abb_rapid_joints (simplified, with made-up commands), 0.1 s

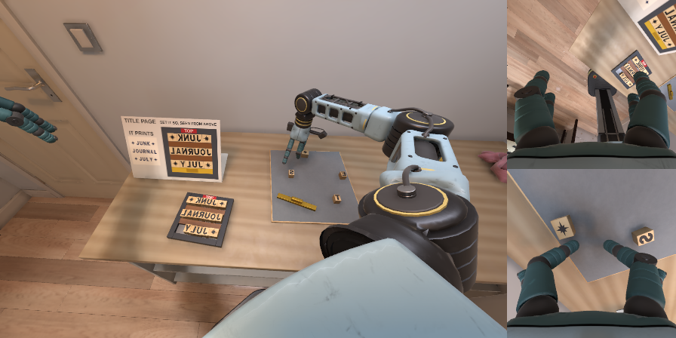R joints 54 75 -64 78 84 -79 -116, 455 -512 62, 0 1 -100, -47 88 1, 32, tips 19 -24 131, 19 24 131, -19 94 113, -19 -94 113. L joints 128 18 -122 56 -51 97 -60, 564 168 382, 0 0 -100, 0 -100 0, 112, tips 19 66 131, 19 -66 131, -19 -66 131, -19 66 131. Torso joints 705. Base. Head -36 50. Camera 116 -47 601, 52 -38 -77, -59 -81 0
T_ROB_R: MoveAbsJ [53.6,74.9,-64.1,78.0,83.9,-78.9,-116.2], v10, fine, tool0;
T_ROB_R: g_MoveTo 32.3;
T_ROB_R: Set_thumb [18.6,-24.4,130.9];
T_ROB_R: Set_index [18.6,24.1,130.8];
T_ROB_R: Set_middle [-18.6,94.0,113.5];
T_ROB_R: Set_ring [-18.6,-94.0,113.5];
T_ROB_L: MoveAbsJ [128.4,18.1,-122.1,55.6,-50.6,97.0,-60.5], v10, fine, tool0;
T_ROB_L: g_MoveTo 111.7;
T_ROB_L: Set_thumb [18.6,66.1,131.0];
T_ROB_L: Set_index [18.6,-66.1,131.0];
T_ROB_L: Set_middle [-18.6,-66.1,131.0];
T_ROB_L: Set_ring [-18.6,66.1,131.0];
Set_torso [705.2];
Set_base [0.0,0.0,0.0];
Set_head [-36.0,50.0];

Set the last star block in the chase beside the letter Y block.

T_ROB_R: MoveAbsJ [55.4,73.4,-64.8,69.5,83.8,-78.7,-136.6], v400, fine, tool0;
T_ROB_R: g_MoveTo 32.8;
T_ROB_R: Set_thumb [18.6,-24.3,130.9];
T_ROB_R: Set_index [18.6,24.2,130.8];
T_ROB_R: Set_middle [-18.6,94.2,113.3];
T_ROB_R: Set_ring [-18.6,-94.2,113.3];
T_ROB_L: MoveAbsJ [128.4,18.2,-122.2,55.8,-50.6,97.0,-60.5], v10, fine, tool0;
Set_base [0.0,-0.1,0.0];
